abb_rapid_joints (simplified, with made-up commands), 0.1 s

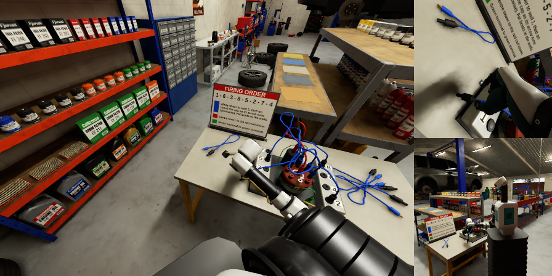R joints -6 38 112 10 -90 43, 356 -454 98, -26 -8 -96, 79 -59 -16, 21, tips 15 22 124, 15 72 126, 6 43 75, -10 40 66, -21 39 60. Torso joints 435. Base. Head -30 42. Camera 63 -47 725, 64 -37 -67, -50 -87 0
MoveAbsJ [-6.5,37.6,112.2,9.8,-90.3,42.6], v10, fine, tool0;
g_MoveTo 20.9;
Set_thumb [15.1,21.9,124.4];
Set_index [15.3,72.0,125.7];
Set_middle [6.2,43.4,74.7];
Set_ring [-10.0,40.0,66.4];
Set_little [-21.5,39.2,60.1];
Set_torso [435.2];
Set_base [0.0,0.0,0.0];
Set_head [-29.9,42.1];

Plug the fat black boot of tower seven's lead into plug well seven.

MoveAbsJ [-11.4,38.5,113.3,8.9,-83.8,43.5], v200, fine, tool0;
g_MoveTo 20.6;
Set_thumb [14.9,22.0,124.8];
Set_index [14.7,71.7,125.9];
Set_middle [6.2,44.2,74.3];
Set_ring [-10.1,40.0,66.5];
Set_little [-21.1,39.1,59.8];
Set_base [0.0,0.1,0.0];
